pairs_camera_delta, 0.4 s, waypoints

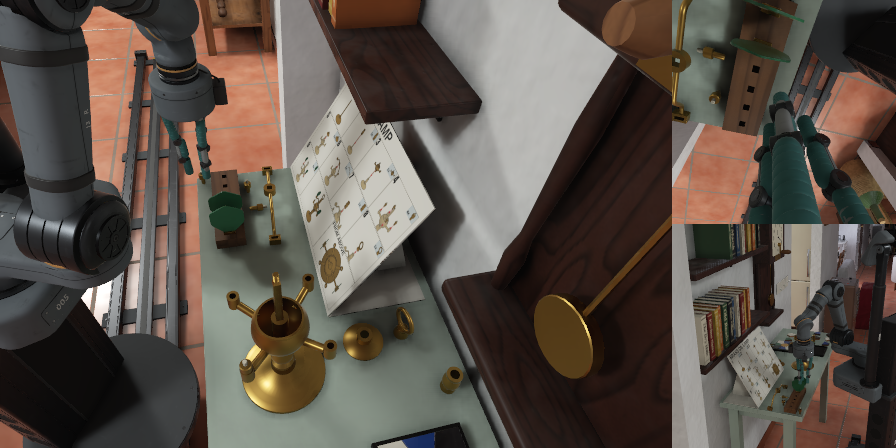R -269 -113 876, -6 67 74, -28 70 -65, 27. Base. Camera 726, 5 -66 -75

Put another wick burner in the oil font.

position x=-36 y=-25 z=+109 rotation rx=+0.1 ry=+5.9 rz=+6.7
